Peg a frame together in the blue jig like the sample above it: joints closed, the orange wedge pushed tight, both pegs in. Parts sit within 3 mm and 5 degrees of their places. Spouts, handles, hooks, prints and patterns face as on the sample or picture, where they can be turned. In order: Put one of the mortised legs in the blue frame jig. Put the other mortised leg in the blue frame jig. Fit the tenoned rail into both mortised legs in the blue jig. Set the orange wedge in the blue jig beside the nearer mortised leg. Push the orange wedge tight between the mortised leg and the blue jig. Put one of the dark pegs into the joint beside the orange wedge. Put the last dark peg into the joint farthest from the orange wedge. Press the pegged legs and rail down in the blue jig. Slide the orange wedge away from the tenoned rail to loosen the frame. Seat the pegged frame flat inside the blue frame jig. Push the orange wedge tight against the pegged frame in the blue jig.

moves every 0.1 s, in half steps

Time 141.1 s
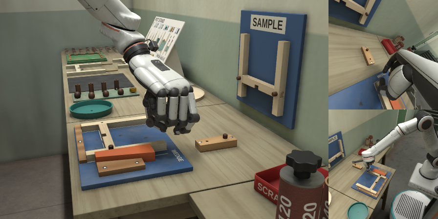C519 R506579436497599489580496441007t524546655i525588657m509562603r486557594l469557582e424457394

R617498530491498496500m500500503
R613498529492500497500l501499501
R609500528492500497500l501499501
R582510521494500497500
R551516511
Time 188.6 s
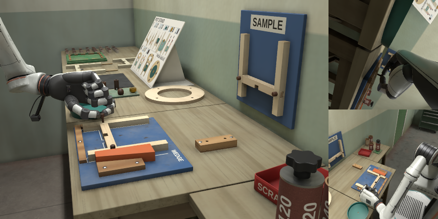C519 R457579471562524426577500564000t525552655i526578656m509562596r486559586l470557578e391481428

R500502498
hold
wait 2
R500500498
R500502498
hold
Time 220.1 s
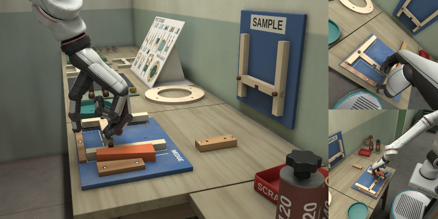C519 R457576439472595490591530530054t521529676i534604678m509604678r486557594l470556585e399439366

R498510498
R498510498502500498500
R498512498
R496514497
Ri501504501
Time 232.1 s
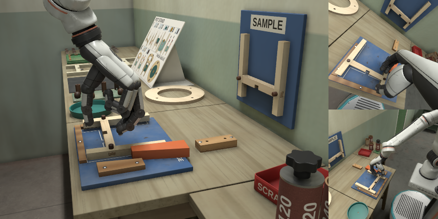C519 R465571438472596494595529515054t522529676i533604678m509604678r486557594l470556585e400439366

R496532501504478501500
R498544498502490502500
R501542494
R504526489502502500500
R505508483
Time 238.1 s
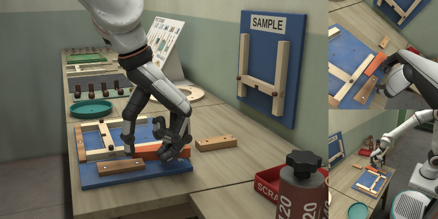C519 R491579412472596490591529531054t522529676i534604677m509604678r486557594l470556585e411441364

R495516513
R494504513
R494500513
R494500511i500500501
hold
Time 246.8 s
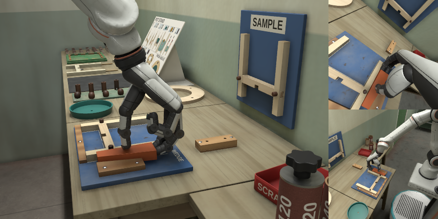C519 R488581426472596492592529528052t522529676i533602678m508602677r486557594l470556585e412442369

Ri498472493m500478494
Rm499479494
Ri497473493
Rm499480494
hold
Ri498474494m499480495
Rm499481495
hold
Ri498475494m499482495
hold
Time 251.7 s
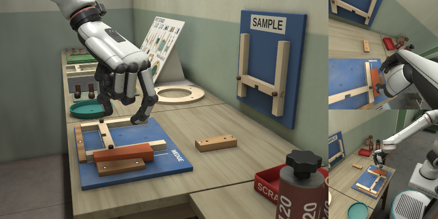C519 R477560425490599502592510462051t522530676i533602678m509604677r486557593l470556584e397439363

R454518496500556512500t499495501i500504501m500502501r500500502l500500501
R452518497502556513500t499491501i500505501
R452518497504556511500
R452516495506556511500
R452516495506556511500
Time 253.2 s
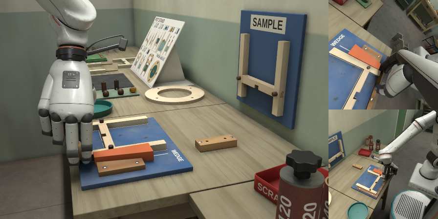C519 R452582426487596526513527405054t521529677i533604678m509604678r486557594l470556585e406443376

R500498498
hold
hold
R504498499
R508498499
R508498499
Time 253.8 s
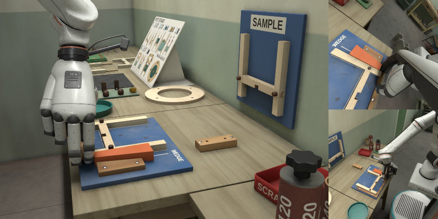C519 R454581426487596526513528405054t521529677i533604678m509604678r486557594l470556585e406443377

hold
hold
R502500498
R504500499
R504500499
R502498498500500498500
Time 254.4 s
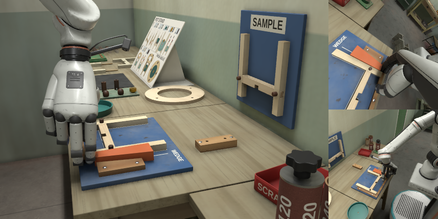C519 R454581426487596526513527405054t521529677i533604678m509604678r486557594l470556585e407443377

Ri501500499
hold
hold
R504500501i501501500
hold
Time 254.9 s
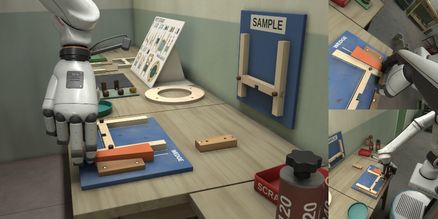C519 R455581426488596526513527405054t521528677i533604677m509604678r486557594l470556585e407443377

hold
R508498501i502500501
R510498502
hold
hold
hold
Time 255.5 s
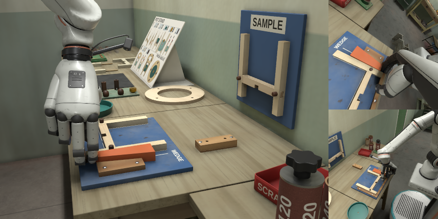C519 R455581426488596526513527405055t521528677i534604678m509604678r486557594l470556585e407443378

R492498497
R483498495
R485498495
Ri499500500
hold
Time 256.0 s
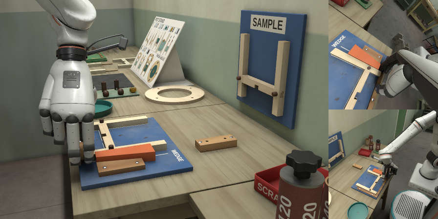C519 R453581426488596526513527405055t521528677i534604678m509604678r486557594l470556585e406443376

hold
R494472497
R491446494
R493432495500496500500
R501436496500488500500
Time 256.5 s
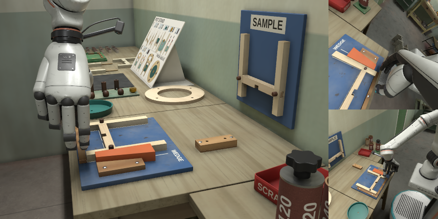C519 R452570425487596526516528405055t521528677i534604678m509604678r486557594l470556585e402440371

R521460498502468500500
R539488499504448501500
R551502499504438499500
R553502500505438497500
R553500500504438499500
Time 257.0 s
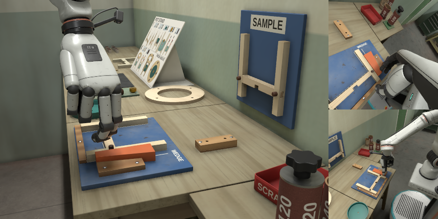C519 R461567425477595521555530422055t521528677i534604678m509604678r486557594l470556585e400439367

R555500500504436499500
R555502502505436497500
R553502502505436497500
R553502502506438499500
R553502502506438499500
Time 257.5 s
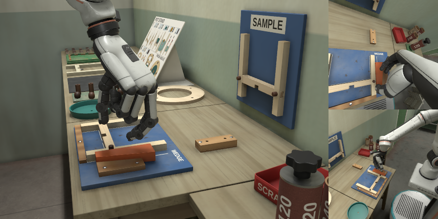C519 R477568425467594506590533473055t521528677i534604678m509604678r486557594l470556585e403440366

R553500502506438499500
R553500502506438499500
R549506501504442501500
R543514500504448501500
R527530499504466499500
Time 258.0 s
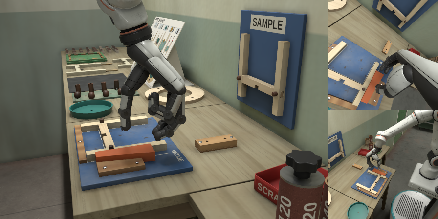C519 R489570425466594490591535524055t521528677i534604678m509604678r486557594l470556585e411442368

R511546498504486499500
R496550497
R491542496
R487524495
R483510495
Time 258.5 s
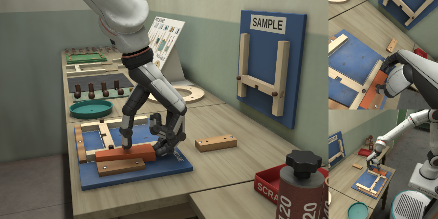C519 R488581425467594490590535527055t521528677i534604678m509604678r486557594l470556585e416444371

R479502492
R479502492
R481504492i500497499
Ri499495499m500495499
R489504496i499493499
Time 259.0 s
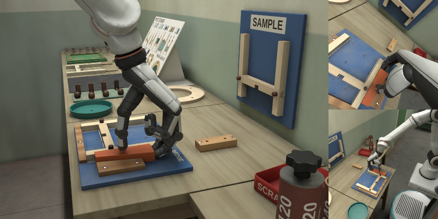C519 R486581424468594491590533527059t521528677i534609678m509609679r486557594l470556585e413443370

Ri499492499m499493499
Ri500491499m499492499
R489504494m499491498
R487504494i500490499m500491498
R485504493m500491498
Ri499489498m500490498
hold
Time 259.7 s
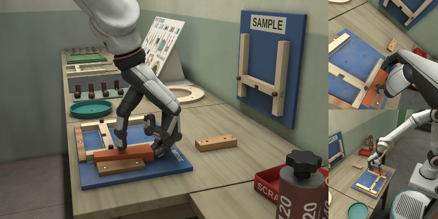C519 R486581424469594491590533527057t521528677i534607678m509607678r486557594l470556585e413443369

Ri499489498m500489498
R487504494i499489499
R493502495i499489499m499489498
R510498500i499489499
R522488502i499489498
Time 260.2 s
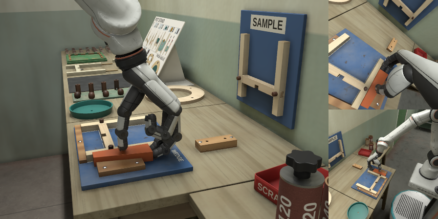C519 R487581424468594491590533527052t521528677i533601678m509601678r486557594l470556585e414443370

R526470503
R522452504500500498500i500499500m500501500
R514436503501500494500i501507501m501507501
R506424499505500485500i501509501m501508501
R501422494510500467500
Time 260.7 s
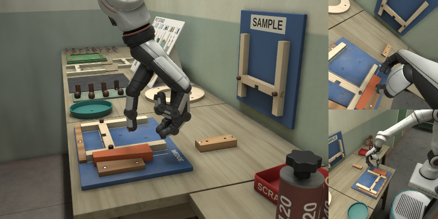C519 R492570425470595491591531527050t521529677i533599677m509601677r486557594l470556585e409441366

R497428493512500459500i500503501m500502501
R495442495511500463500
R498462498507500475500
R498482500505500487500
hold
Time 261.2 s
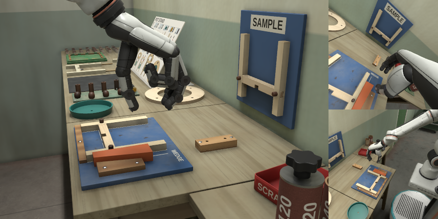C519 R493555425500600500596500528054t521529677i534604678m509604678r486557594l470556585e393438355

hold
hold
R486504497497514504500
R472510497497532506500
R462512499497544508500
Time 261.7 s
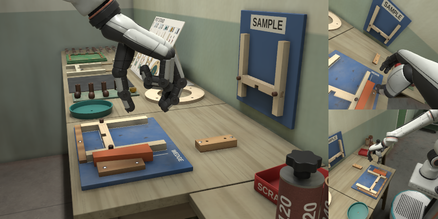C519 R490556425498600500598502517054t521528677i534604678m509604678r486557594l470556585e393438356

R458514498497550508500
R458514498496554509500
R458514498496554509500
R456516498496554509500
R454516498498554510500
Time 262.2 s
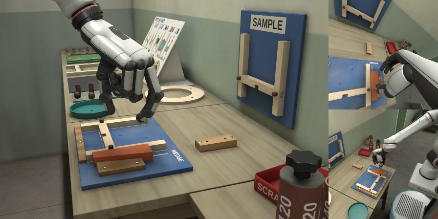C519 R478560425491600501594509468054t521528677i534604678m509604678r486557594l470556585e396438362

R454516496500552512500
R454516496502552513500
R454516496502554511500
R452516495502554511500
R452516495504554511500
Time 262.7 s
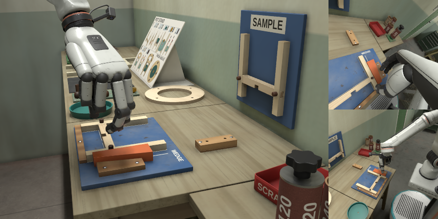C519 R466564425485598509567517427054t521528677i534604678m509604678r486557594l470556585e399440368

R452516495506554511500
R452514495506554509500
R452514495507552507500
R458518494507548507500
R466522496507538507500
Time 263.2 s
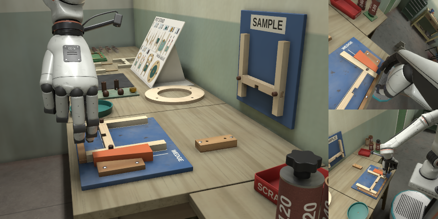C519 R453569425487596523524525406054t521528677i534604678m509604678r486557594l470556585e401440370

R480528496503522505500
R492534497
R498538498502502502500
R500536498
R502530498
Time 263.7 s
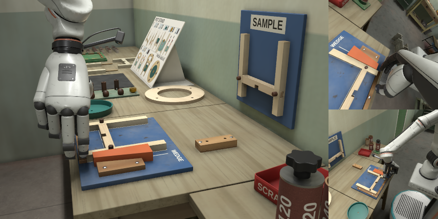C519 R451578425487596526513528405054t521528677i534604678m509604678r486557594l470556585e404442374

R506520499
R508510499
R510500502
R508498501
R506498499
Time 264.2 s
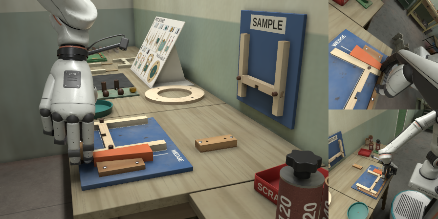C519 R453581426487596526513528405054t521528677i534604678m509604678r486557594l470556585e406443376

R504500499
R504498499
hold
hold
hold
R504500499
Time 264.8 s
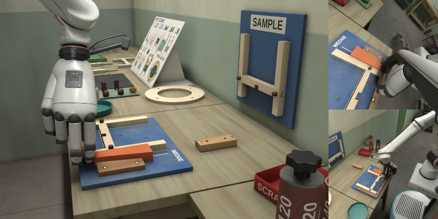C519 R454581426487596526513528405054t521528677i533604678m509604678r486557594l470556585e406443377

R506500501i501501500
R506498501
R508498501i501501499
hold
hold
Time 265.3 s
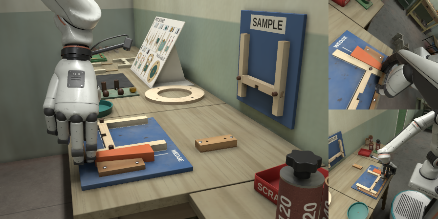C519 R455581426487596526513527405054t521528677i533604677m509604678r486557594l470556585e407443377

Ri502501500
Ri502501501
R500498498
R489496494
R477488492
R479464492
R489444494500496500500i499500500
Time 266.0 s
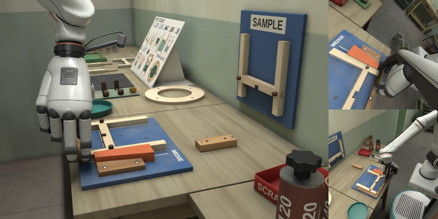C519 R451578426487596526513528405055t521528677i535605678m509604678r486557594l470556585e404442374

R501440496498486500500i499499500
R506450499494474499500
R512464500492460497500
R516478501493450495500
R516484499493448493500
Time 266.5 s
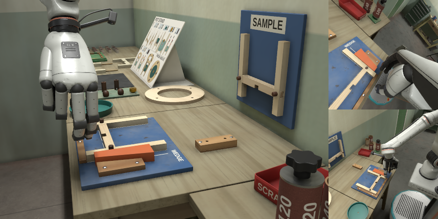C519 R453566425483597518540523411054t521528677i534604678m509604678r486557594l470556585e399440368

R516484499493448493500
R514482499495448493500
R514484499498448491500
R514484499498448489500
R513482498498450489500
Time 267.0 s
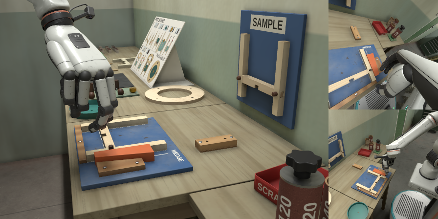C519 R458562424485599505579515441054t521528677i534604678m509604678r486557594l470556585e394438361

R513482498498450489500
R513484496500448490500
R513484496502448490500
R513482496502450490500
R513482496504450491500
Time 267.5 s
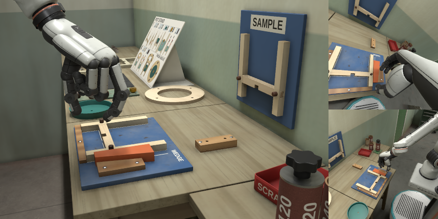C519 R462558424493600498599506486054t521528677i534604678m509604678r486557594l470556585e386438349

R513484494504450491500
R511486494503458492500
R509488496505468495500
R505494497505484497500
hold
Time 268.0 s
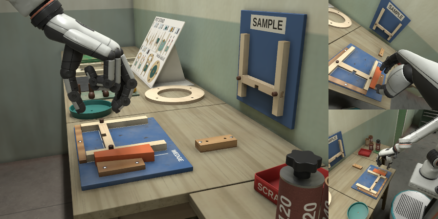C519 R465555423499600500598501521054t521528677i534604678m509604678r486557594l470556585e379439340

R500498500500500498500
hold
hold
hold
hold
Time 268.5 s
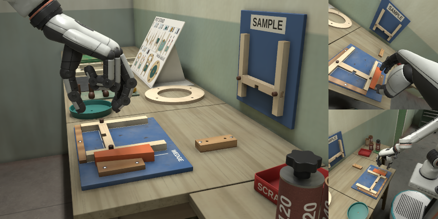C519 R465555423500600500598500521054t521528677i534604678m509604678r486557594l470556585e379439340

hold
hold
hold
hold
hold
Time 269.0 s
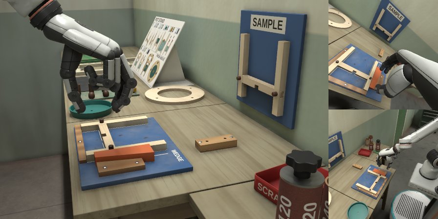C519 R465555423500600500598500521054t521528677i534604678m509604678r486557594l470556585e379439340

done
